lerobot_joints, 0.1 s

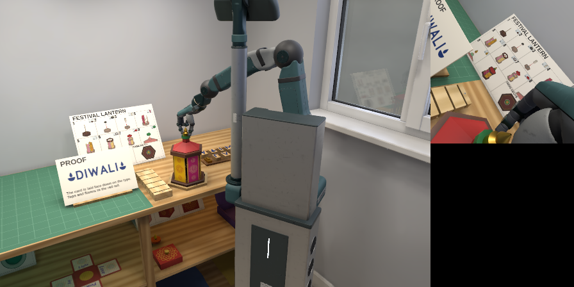R joints -88 3 118 20 0, 65 499 236, 0 4 -100, 4 100 4, 13, tips 14 27 124, 15 66 125, 7 45 69. Torso joints 568. Base. Camera -1044 -347 729, 79 49 -37, 53 -85 -1
{"j1.pos": -87.7, "j2.pos": 2.6, "j3.pos": 118.3, "j4.pos": 19.8, "j5.pos": -0.1, "grip.pos": 13, "thumb_x.pos": 14.5, "thumb_y.pos": 27.5, "thumb_z.pos": 124.2, "index_x.pos": 15.2, "index_y.pos": 65.7, "index_z.pos": 125.0, "middle_x.pos": 6.6, "middle_y.pos": 44.7, "middle_z.pos": 69.4, "t1.pos": 568.0, "forward.pos": 0.0, "left.pos": 0.0, "turn_left.pos": 0.0}

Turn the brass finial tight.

{"j1.pos": -87.6, "j2.pos": 2.6, "j3.pos": 118.2, "j4.pos": 19.7, "j5.pos": -0.1, "grip.pos": 17, "thumb_x.pos": 9.5, "thumb_y.pos": 25.5, "thumb_z.pos": 124.2, "index_x.pos": 21.2, "index_y.pos": 68.7, "index_z.pos": 125.0, "middle_x.pos": 6.6, "middle_y.pos": 44.7, "middle_z.pos": 68.5, "t1.pos": 568.0, "forward.pos": 0.2, "left.pos": 0.0, "turn_left.pos": 0.0}
